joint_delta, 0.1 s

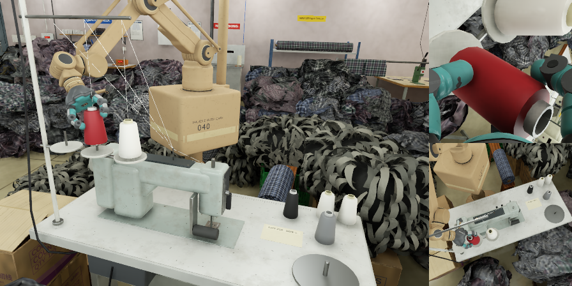R joints 77 57 133 44 93 -51, 315 -592 1195, 66 20 -72, 71 -49 51, 63, tips 0 -40 119, 37 21 119, -38 22 119. Torso joints 390. Camera 1302 -861 1458, -75 58 -33, 60 80 3

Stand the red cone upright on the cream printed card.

R500467471501500500485t500505498i494497499m509495497
